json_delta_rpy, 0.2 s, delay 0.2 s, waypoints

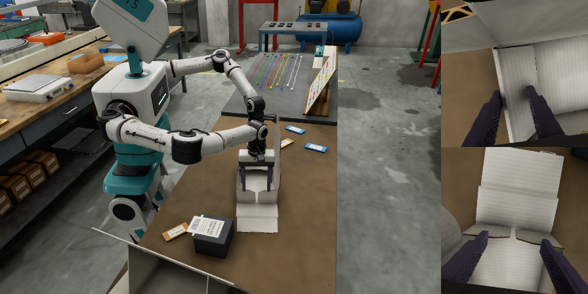R 522 -156 883, 0 0 -100, -100 -4 0, 84. L 518 68 865, 1 -8 -100, 3 -100 8, 40. Base. Camera 539 -1128 1700, -13 83 -54, 99 12 -5

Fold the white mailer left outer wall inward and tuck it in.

{"right": {"position": {"x": -3.2, "y": -0.9, "z": -13.1}, "rotation": {"roll": -0.1, "pitch": 0.2, "yaw": -0.3}}, "left": {"position": {"x": 0.1, "y": 8.7, "z": -32.6}, "rotation": {"roll": 5.4, "pitch": -13.1, "yaw": -0.2}, "grip": 0.14}, "base": {"forward": -0.1, "left": 0.0, "turn_left": 0.0}}
